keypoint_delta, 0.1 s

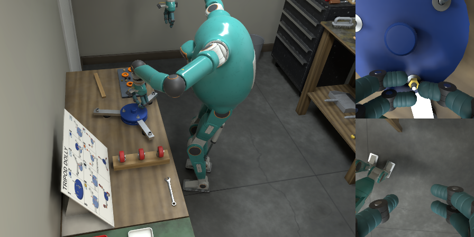R -2 977 2021, 0 100 0, -35 0 94, 40, tips 0 -29 145, 12 28 146, -12 28 146. L -142 1149 1406, 0 100 0, -70 0 71, 5, tips 0 12 130, 12 -16 131, -12 -5 128. Base. Camera 1187, 3 66 75, 100 -5 0

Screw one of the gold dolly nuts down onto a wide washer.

R500500500499500504502500496t500500500i500500500m500501500 L498500501489500491510500510t500501500i500502500m500496501 B500500500
